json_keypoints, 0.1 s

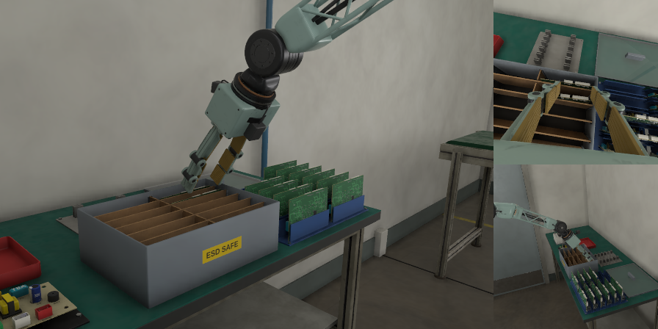R 1204 137 888, 56 3 -83, 5 -100 0, 79. Base. Camera 464 761 1160, 68 -70 -24, -71 -70 2
{"arm": {"points": [1137.3, 134.2, 987.6, 1201.7, 186.7, 888.0, 1206.8, 88.2, 888.1]}, "base": [0.0, 0.0, 0.000]}

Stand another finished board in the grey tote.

{"arm": {"points": [1136.8, 113.1, 1013.9, 1199.8, 164.6, 912.8, 1204.0, 66.1, 913.3]}, "base": [0.1, 0.0, 0.000]}
